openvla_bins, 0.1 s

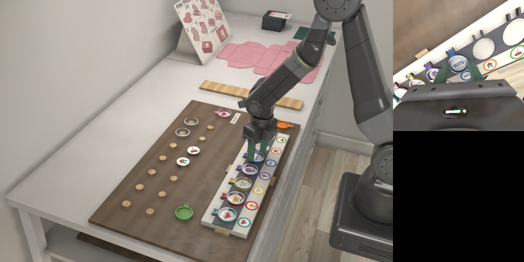R 194 73 1379, -2 82 57, 75 -36 56, 48. Base. Camera 886, 2 -83 -56

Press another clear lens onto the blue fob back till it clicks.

128 127 128 128 128 128 145 128 128 128
